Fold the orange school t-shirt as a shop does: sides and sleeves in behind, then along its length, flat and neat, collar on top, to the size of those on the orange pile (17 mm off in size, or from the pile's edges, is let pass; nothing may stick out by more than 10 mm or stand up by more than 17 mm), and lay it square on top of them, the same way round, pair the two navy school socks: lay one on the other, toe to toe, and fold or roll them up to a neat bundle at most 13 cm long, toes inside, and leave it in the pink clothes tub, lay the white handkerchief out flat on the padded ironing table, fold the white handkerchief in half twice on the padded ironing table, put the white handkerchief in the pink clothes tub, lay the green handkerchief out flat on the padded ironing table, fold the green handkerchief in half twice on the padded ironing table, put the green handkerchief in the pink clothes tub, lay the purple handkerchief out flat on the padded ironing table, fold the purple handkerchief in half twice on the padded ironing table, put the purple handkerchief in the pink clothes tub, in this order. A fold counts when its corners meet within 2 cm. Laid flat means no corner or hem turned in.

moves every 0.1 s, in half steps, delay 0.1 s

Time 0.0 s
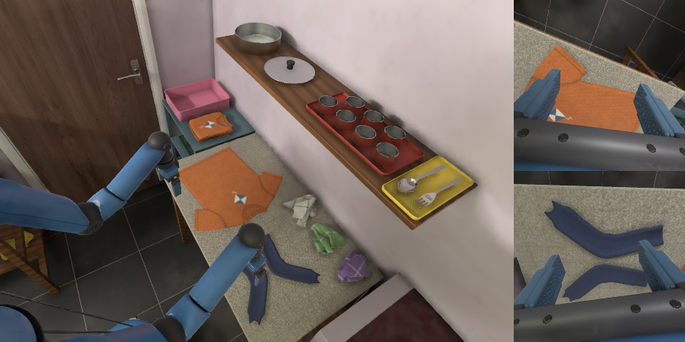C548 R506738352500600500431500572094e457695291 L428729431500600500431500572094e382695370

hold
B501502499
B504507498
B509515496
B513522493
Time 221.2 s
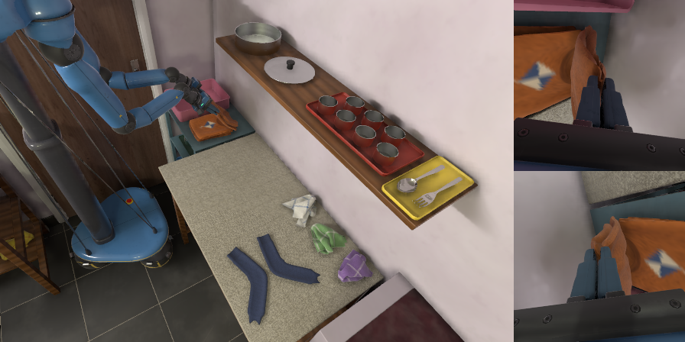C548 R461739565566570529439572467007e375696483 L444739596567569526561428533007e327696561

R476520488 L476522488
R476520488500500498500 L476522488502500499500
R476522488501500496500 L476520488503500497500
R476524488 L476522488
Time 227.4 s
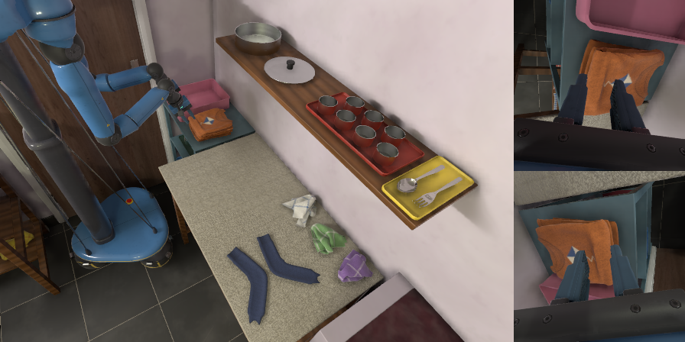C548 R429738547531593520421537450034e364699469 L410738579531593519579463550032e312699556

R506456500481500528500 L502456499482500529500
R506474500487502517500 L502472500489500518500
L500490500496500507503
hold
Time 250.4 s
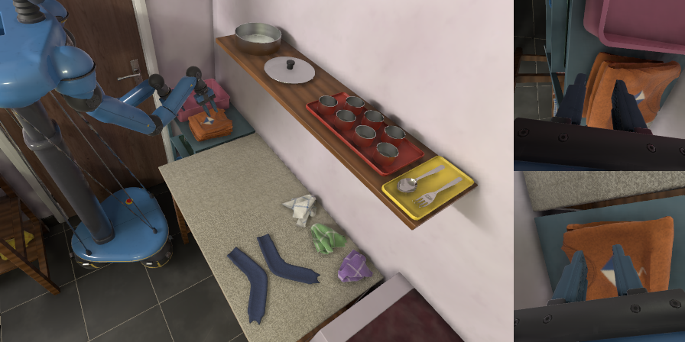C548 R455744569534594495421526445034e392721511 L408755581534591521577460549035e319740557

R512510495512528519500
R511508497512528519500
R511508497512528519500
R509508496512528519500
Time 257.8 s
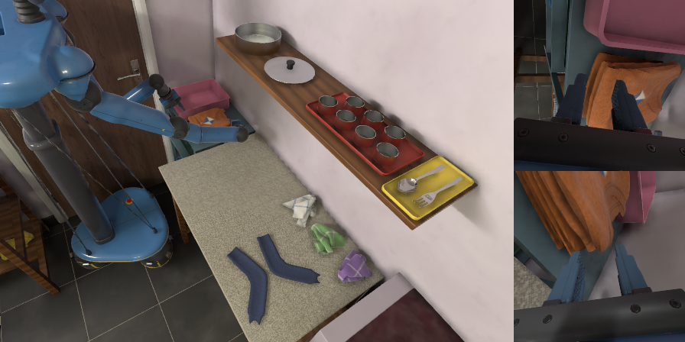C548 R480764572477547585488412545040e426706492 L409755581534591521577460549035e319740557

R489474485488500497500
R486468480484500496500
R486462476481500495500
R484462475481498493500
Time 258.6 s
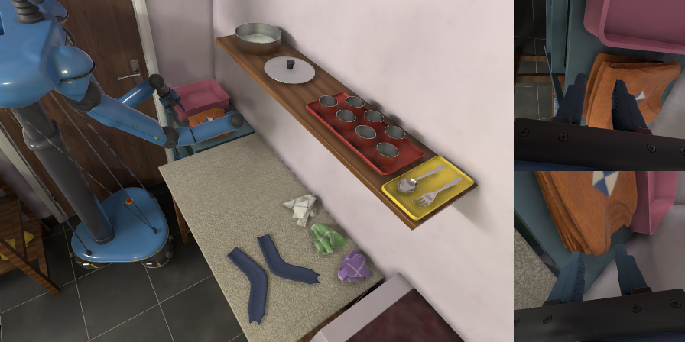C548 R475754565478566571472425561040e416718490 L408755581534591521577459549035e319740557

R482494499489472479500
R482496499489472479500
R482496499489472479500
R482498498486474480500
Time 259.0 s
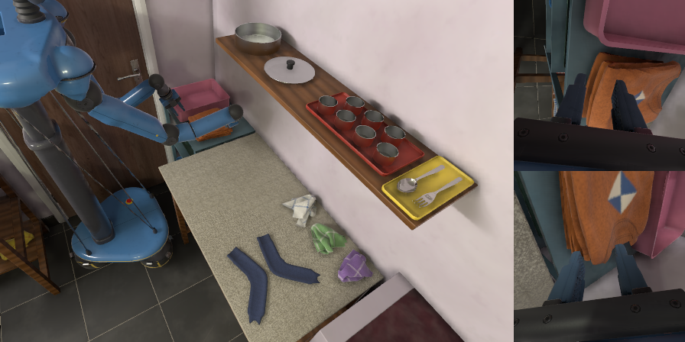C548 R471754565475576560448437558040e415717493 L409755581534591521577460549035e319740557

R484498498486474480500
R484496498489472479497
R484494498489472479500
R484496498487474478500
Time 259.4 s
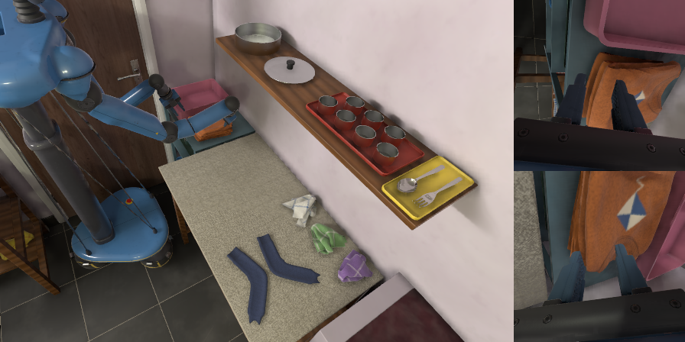C548 R467753565477585547427453550040e413717496 L409755581534591521577460549035e319740557

R484496498486474480500
R484496498488474481500
R485494500489472479500
R486496499487472478500
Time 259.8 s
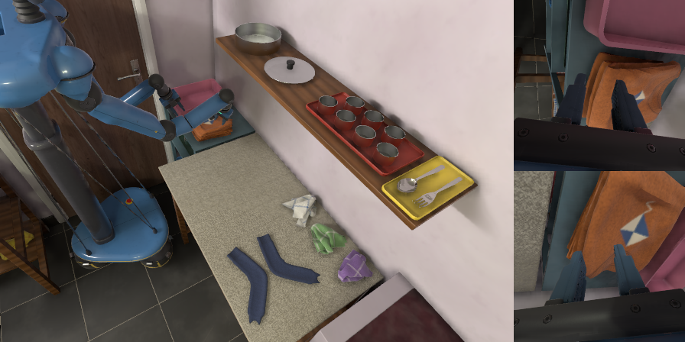C548 R464752565483592535412470537037e410717499 L408755581534591521577460549035e320740557

R485494500489474479500
R486494499488474481500
R486494499486472480500
R487494501487472478500
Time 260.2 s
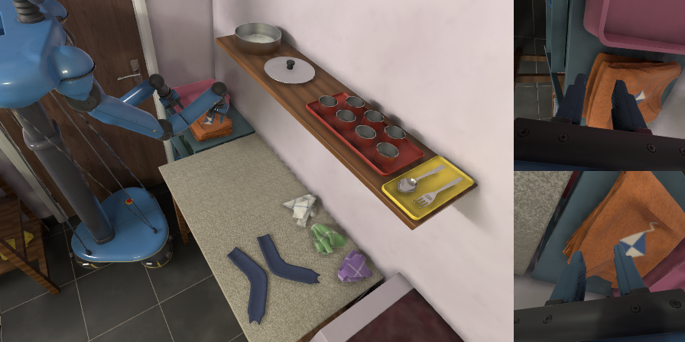C548 R461751564493597523403488519037e406719502 L408755581534591521577460549035e319740557

R488494499489474479500
R486494499489474479500
R487494501487472478500
R487494501486472480500
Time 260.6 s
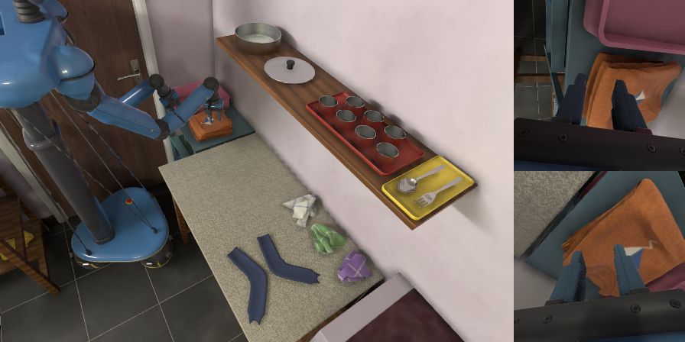C548 R458750564505599514400506498037e401721504 L409755581534591521577460549035e319740557

R487492501488474481500
R487492501489474479497
R487494501489474479500
R487492501489472479500
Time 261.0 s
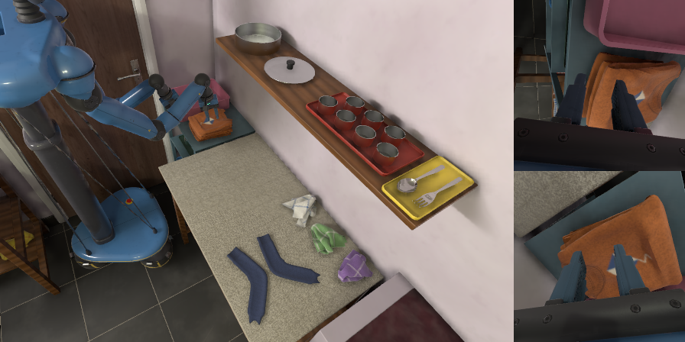C548 R455748564521598507406522474037e394724505 L409755581534591521577460549035e319740557

R487492501487472478500
R487492501487474478500
R487492503489474479500
R489492501490476481500
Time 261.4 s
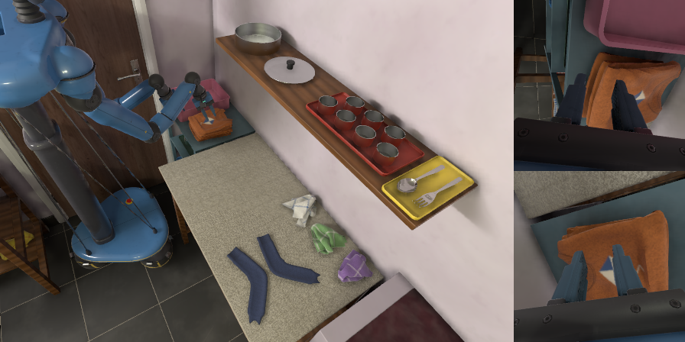C548 R452747565534594504417532455034e390726504 L408755581534591521577460549035e319740557

R494496500492486490500
hold
hold
R498502500501500502493
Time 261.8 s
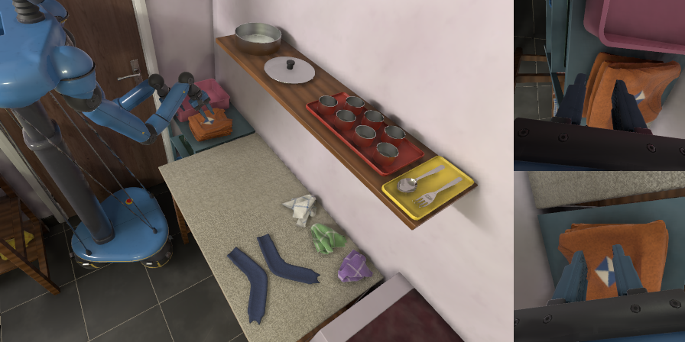C548 R451746565542591503426536444034e387728503 L408755581534591521577459549035e319740557

R487520493503502511500
R477540486503502521485
R471548482504502526500
R471548482505502528478
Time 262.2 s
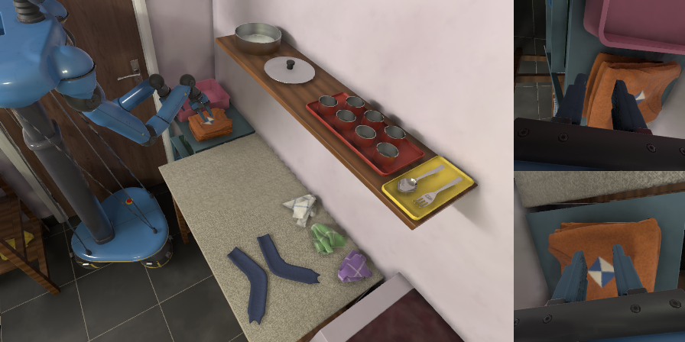C548 R448750564534594505422531445034e387729502 L408755581534591521577460549035e319740557

R471548484505502528500
R473546485504502526500
R482536489500502516500
R495526497498502508500
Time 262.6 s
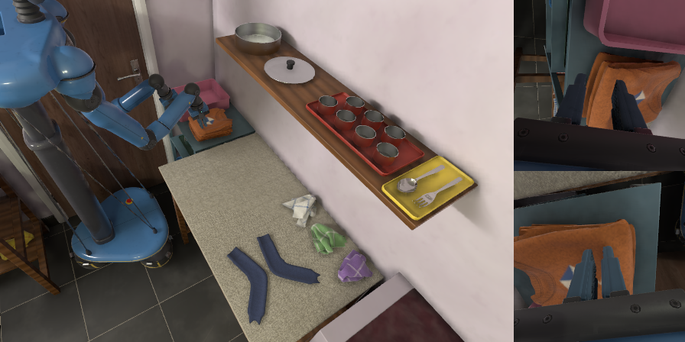C548 R442761560514599507417516447012e387731497 L409755581534591521577460549035e319740557

R498522500499500506500
R500522500
R500522500497500503500
R499522498497500505500
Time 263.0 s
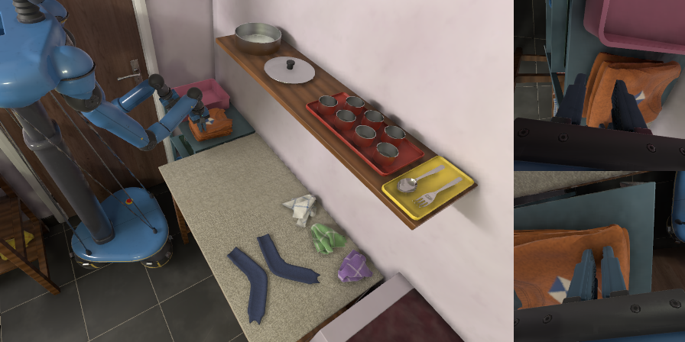C548 R441767559509599506416511447012e387731496 L408755581534591521577460549035e319740557

R498522500497500503500
R498520500498500501500
R498516500500500502500
hold
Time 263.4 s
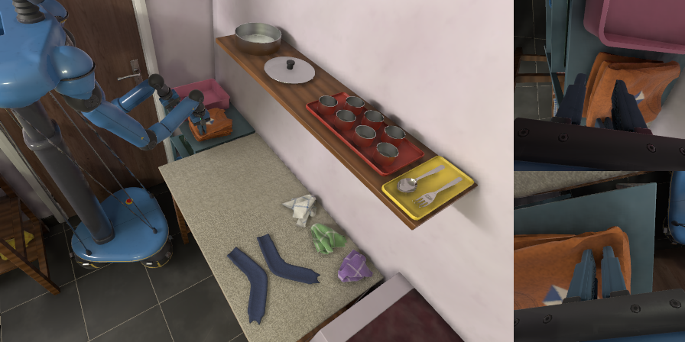C548 R441770559507600504416508447012e388731497 L408754581535591521577459549035e319740557

hold
hold
R500494500500500498500
R500474500503500495500
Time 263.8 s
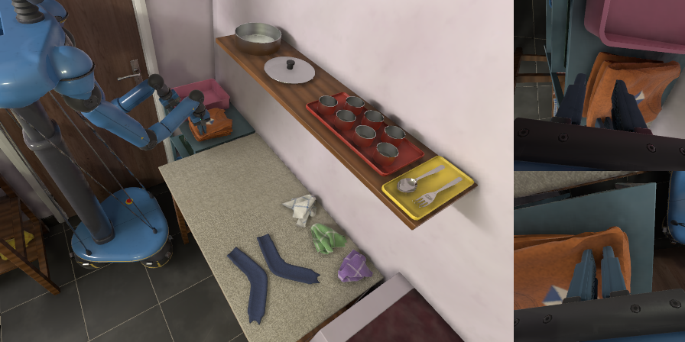C548 R441771559506600504415507447012e388731497 L408755581535591521577459549035e319740557

R501460502504500491500
R503452503505500489507
R513450507502498484500
R524450512498498477515
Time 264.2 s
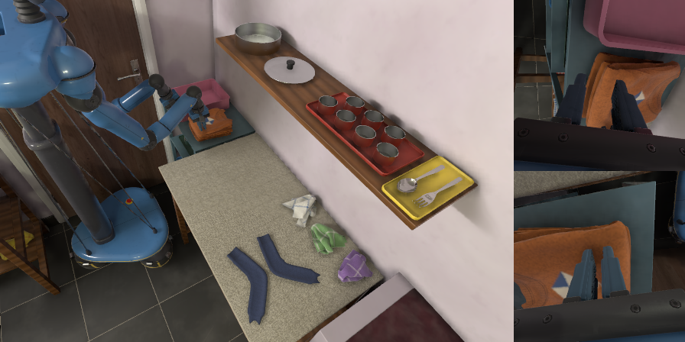C548 R441763560512599507416514447012e387731497 L409755581534591521577460549035e320740557

R529452516496498474500
R529452518495498472507
R529452518495498472500
R525454515496498474500
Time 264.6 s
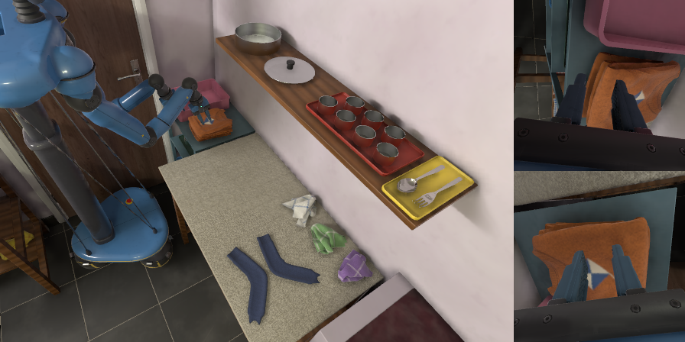C548 R447752563531595505421528445034e387729501 L409755581534591521577460549035e320740557

R515472506498498485500
R503490503
hold
hold
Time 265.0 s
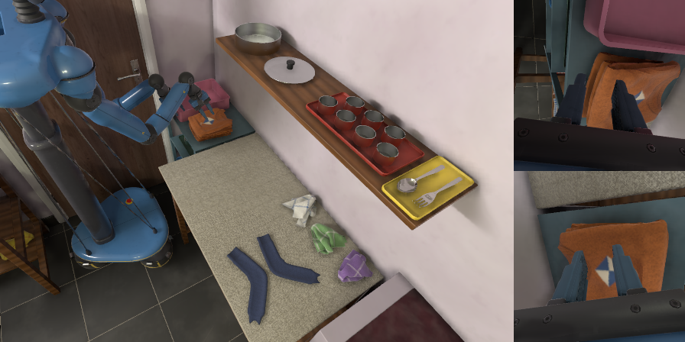C548 R451745565542591504426536444034e387728503 L408755581534591521577459549035e319740557

B500499500
B500493500
B500486500
B499483500
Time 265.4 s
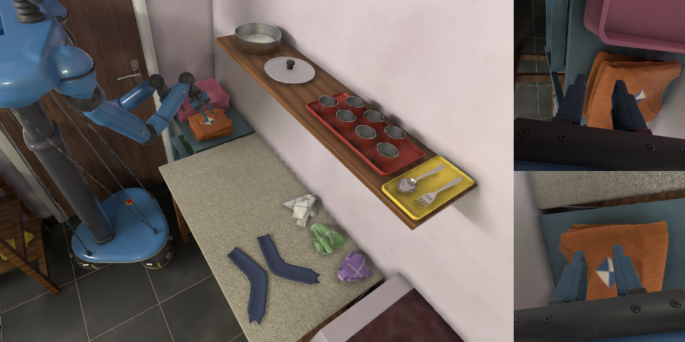C548 R452745563542591503426536444034e388728501 L410755579535591521577460549035e321740555

B499489500
hold
B501499500
hold
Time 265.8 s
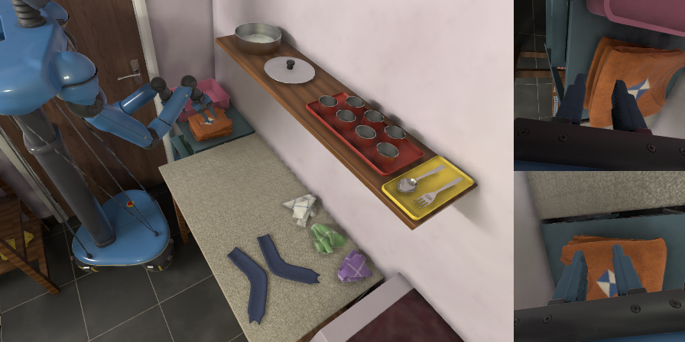C548 R454746559541591504426536444034e390728498 L412754575534591522577459549035e323740552

B500498500
B499496500
B500494500
B500494500
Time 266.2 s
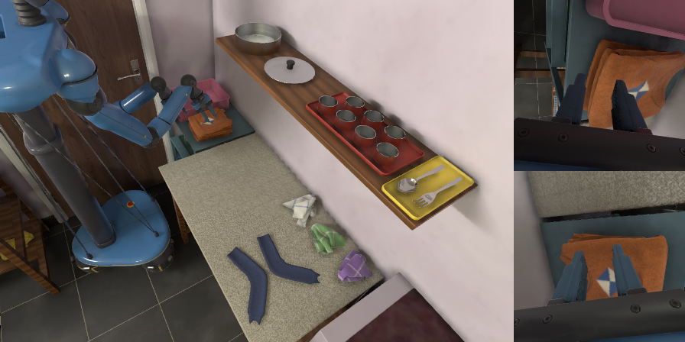C548 R455746558542591504426536444034e391728497 L413755574534591521577460549035e323740551

B500494500
R499500504 B500493500
B500493500
B499492500
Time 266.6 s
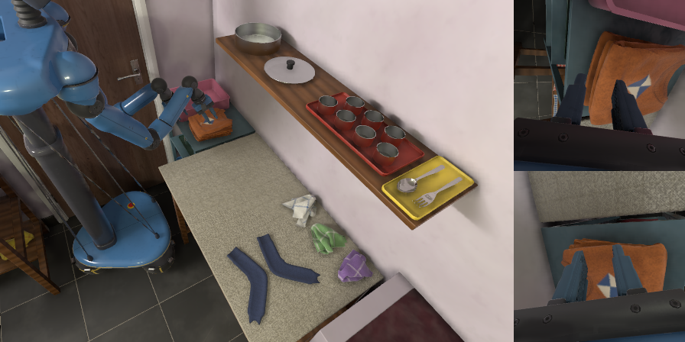C548 R456746556542591504426536444034e392728494 L414755572534591521577460549035e325740548

B499491500
B500490500
B500490500
B500490500
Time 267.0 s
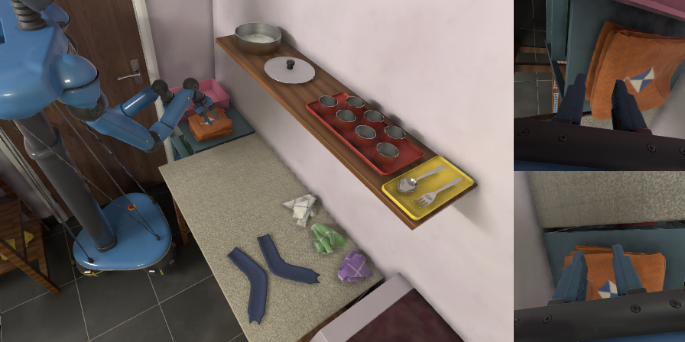C548 R458745552542591504426536444034e394728492 L416754569534591521577459549035e327740545

B500490500
B500490500
B500490500
B500490500
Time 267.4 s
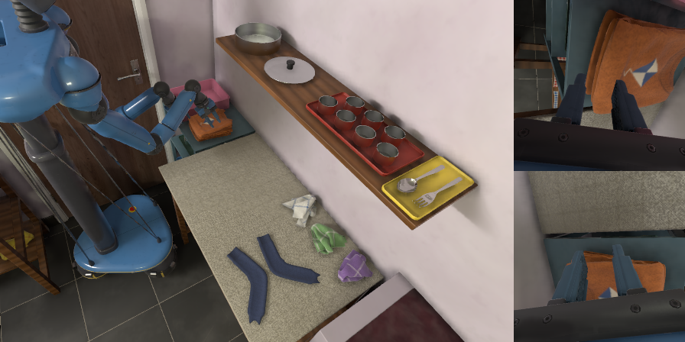C548 R461746549542591504426536444034e396728488 L418755565534591521577460549035e329740541

B499489500
B499489500
B500490500
B500491500
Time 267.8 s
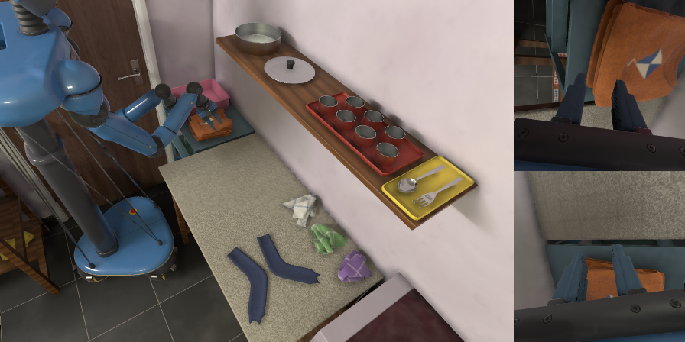C548 R463746544542591504426536444034e399728483 L421755560534591521577459549035e332740536

B500491500
B500491500
B500492500
B500492500
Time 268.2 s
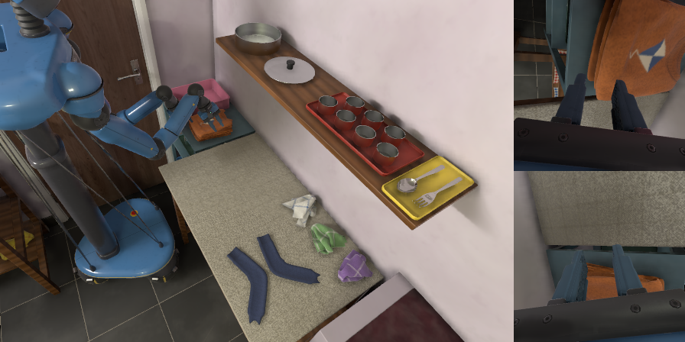C548 R465746542542591504426536444034e401728480 L423755558534591521577460549035e334740534

B500493500
B500494500
B500494500
B500495500
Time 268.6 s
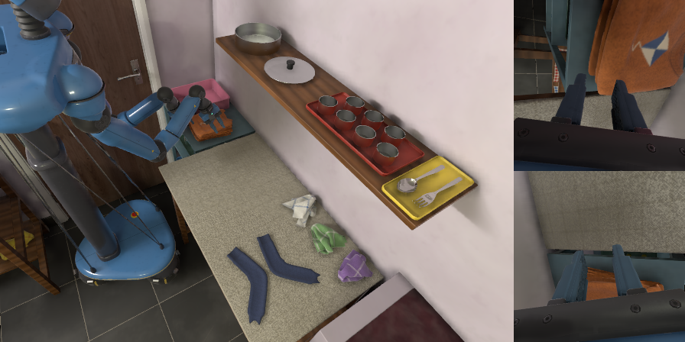C548 R467746539542591504426536444034e402728478 L425755555534591521577460549035e335740531

B499496500
B500497500
B500498500
hold
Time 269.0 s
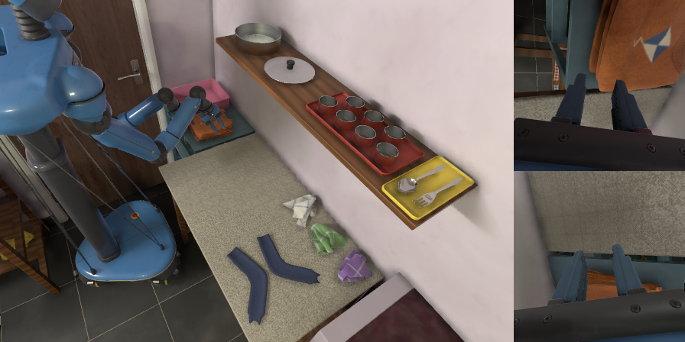C548 R468746537542591504426536444034e403728476 L425755553534591521577459549035e336740530

hold
hold
hold
hold
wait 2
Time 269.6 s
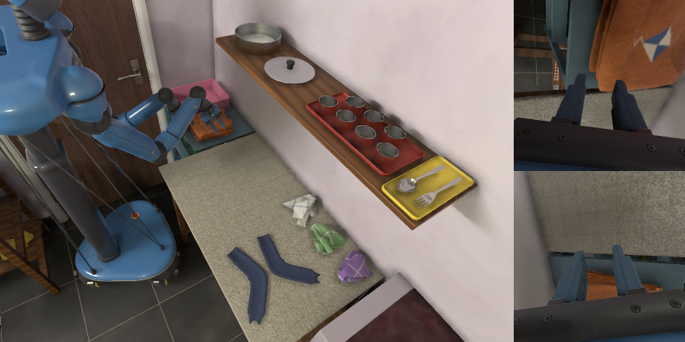C548 R468746537542591504426536444034e403728476 L425755553534591521577460549035e336740529

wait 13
B497497500
B490489499
B481479499
B474473499
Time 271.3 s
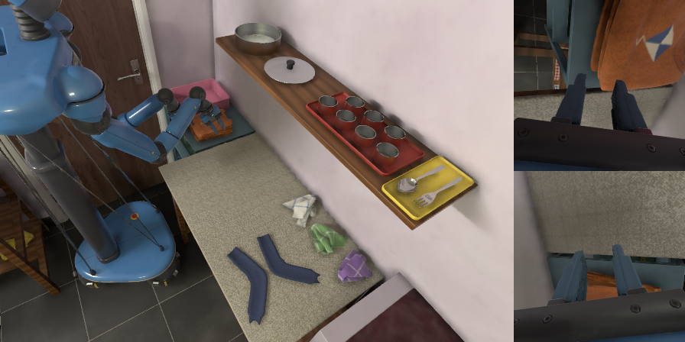C548 R467746536542591503426536444034e403728473 L425755552534592521577460549035e336740527

B471470499
B473471498
B477475498
B485483499
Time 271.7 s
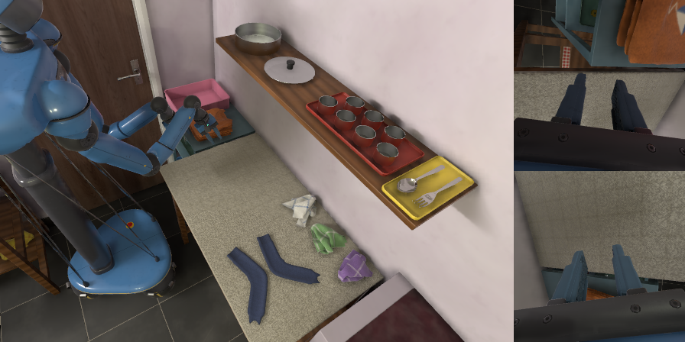C548 R464745516542591504425537444034e400728456 L422754532535591522577459548035e333740509

B494493500
B499497500
B501493500
B501487500
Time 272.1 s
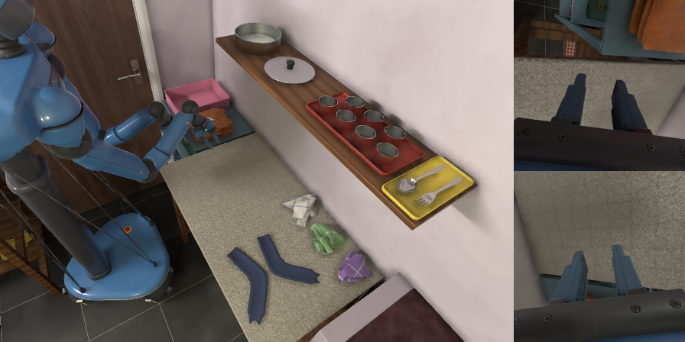C548 R464746510542591504425537444034e399728449 L421755526535591521578459548035e332740503

B501481500
B500474500
B501468500
B502464500
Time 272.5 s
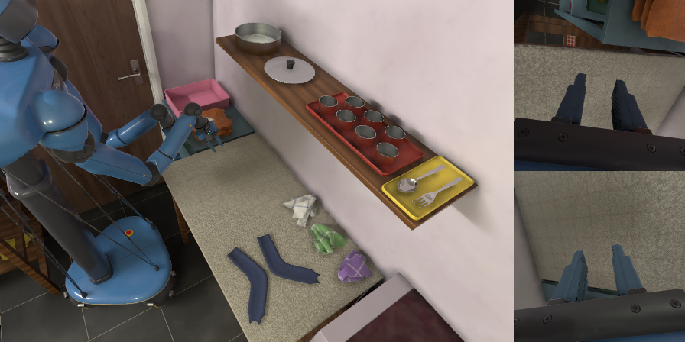C548 R468745504542591503425536444034e404728443 L426755520535591521578459548035e337740497

B502460500
B502456499
B502452499
B503447500
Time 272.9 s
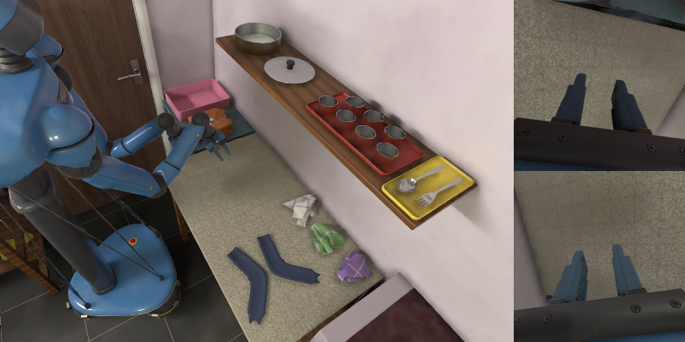C548 R478746489542591503425536444034e414728428 L436755506535591521578460548035e347740482

B503443500
B503441499
B502439499
B503437500
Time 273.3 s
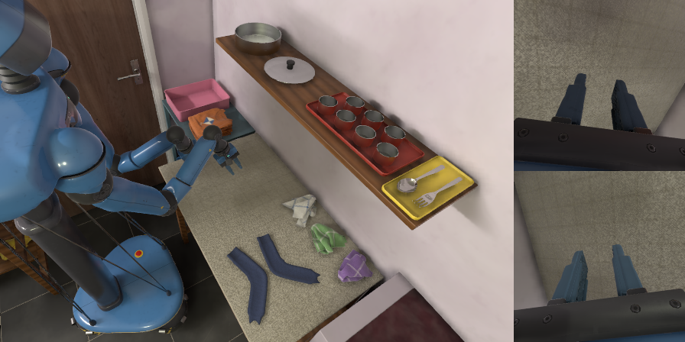C548 R493746468542591503425536444034e428728407 L451755485535591521578459548035e362740462

B503436500
B503435499
B503434499
B503434500
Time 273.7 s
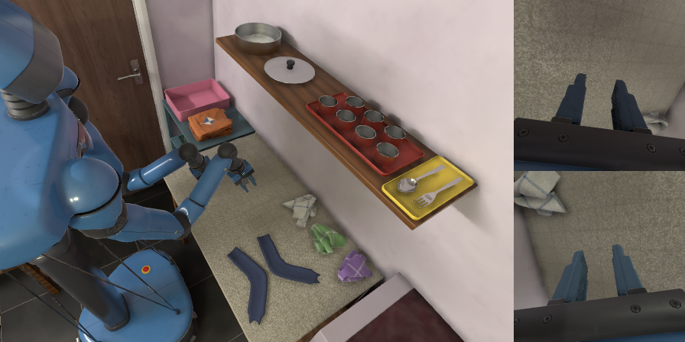C548 R509746444542591503425536445034e445728383 L467755461535591521578460548035e378740438

B503435500
B503436499
B503438499
B503440500
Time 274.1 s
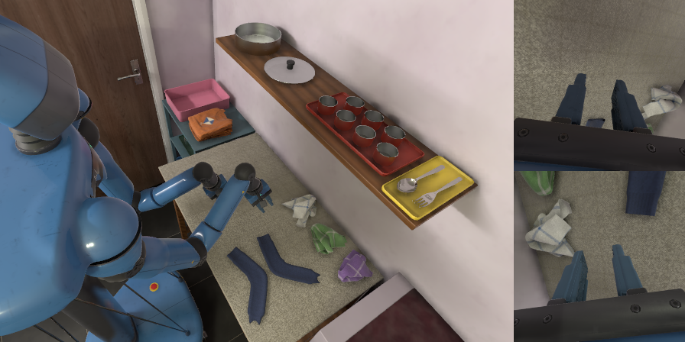C548 R526746420542591503425536445034e461728359 L484755436535591521578460548035e395740414

B503443500
B502446500
B502450499
B502454499
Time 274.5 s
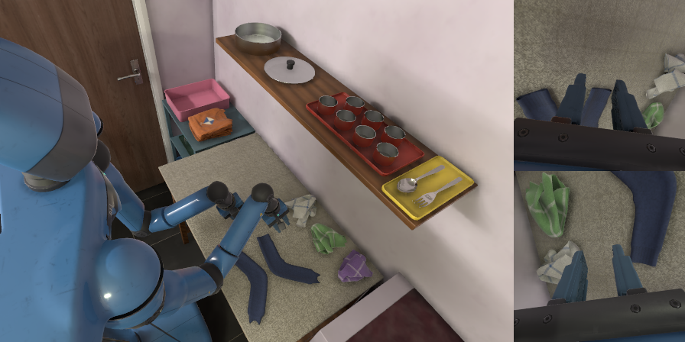C548 R541746398542591503425536445034e476728338 L499755415535591521578460548035e410740392

B502458500
B502463500
B502468500
B501473500
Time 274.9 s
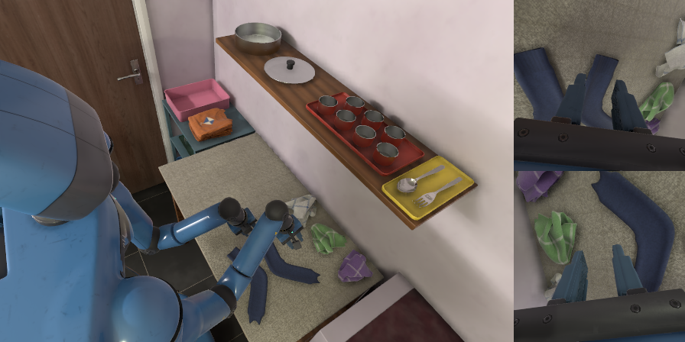C548 R552746382542591503425536445034e487728322 L510755399535591521578459548035e420740377

B500479500
B500485500
B501490500
hold
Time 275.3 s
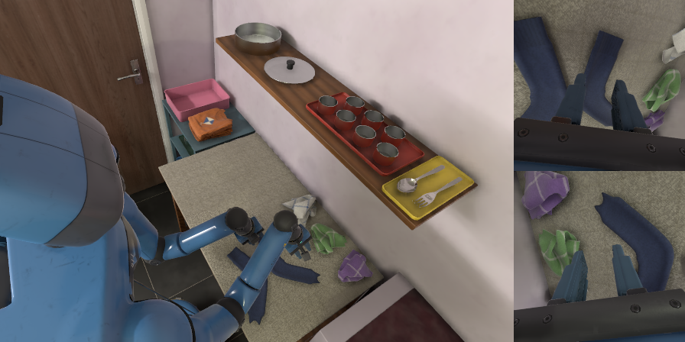C548 R558746374542591503425536445034e492728314 L515755391535591521578460548035e426740369

hold
hold
hold
hold
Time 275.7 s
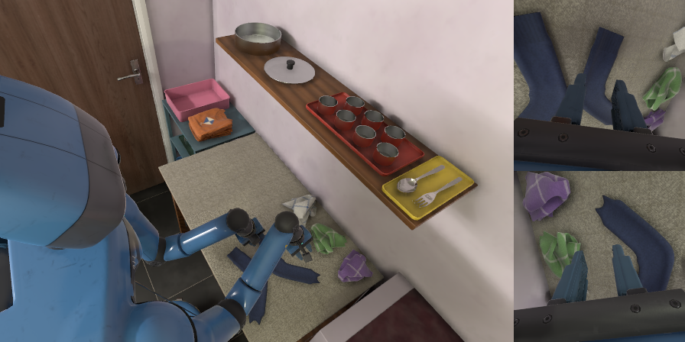C548 R558746374542591503425536445034e493728313 L516755391535591521578460548035e427740368

hold
hold
hold
hold
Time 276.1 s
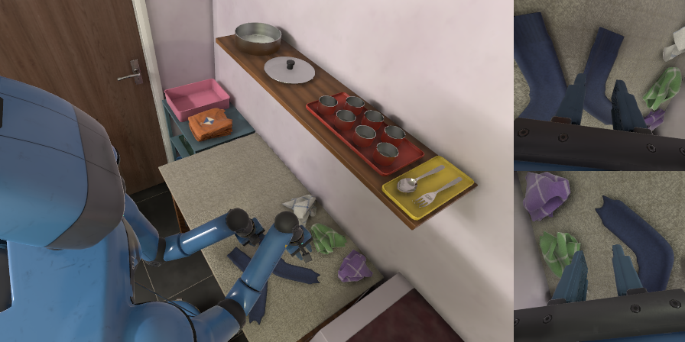C548 R558746374542591503425536445034e493728313 L516755390535591521578459548035e427740368

hold
R513520497499500510500 L511512513496498507500
R527540492499500518500 L522526526490498516497
R535548492498498522500 L527530532487498517500
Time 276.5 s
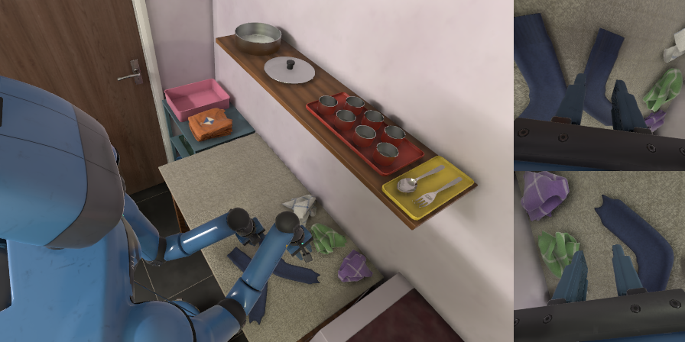C548 R560748373537593503423532445034e496727313 L517757392531593519579464549035e432739369

R534548494498498522500 L527530532489496518500
R533544494498500522500 L525530531489496518500
R529544493498498522500 L525528531487496517500
R529542493498498522500 L523526531489496518500
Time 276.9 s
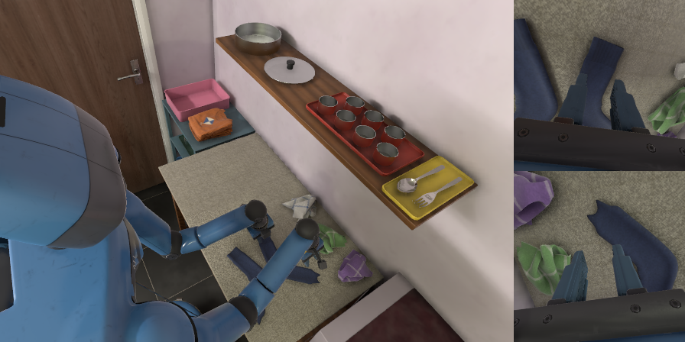C548 R567758372522597502420520444034e502724314 L523763399518598512582478553032e440736373

R531542493499500520497 L523528531489498518500
R531544493499498520497 L525528531489498518500
R529542493499498520497 L524524529490496516497
R518522494499500512500 L514514518494498509500
